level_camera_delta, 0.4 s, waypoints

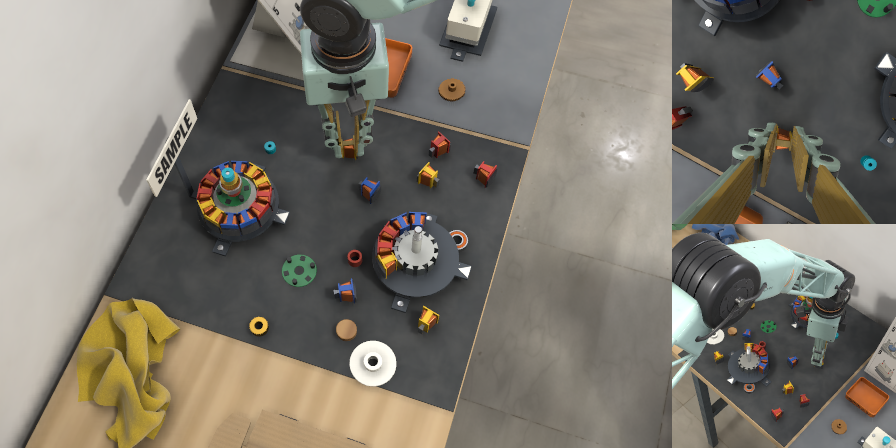R -31 1079 697, 0 100 0, -100 0 -8, 21. Camera 1131, -4 89 45, 100 5 0

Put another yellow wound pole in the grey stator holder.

R519456477500486499491
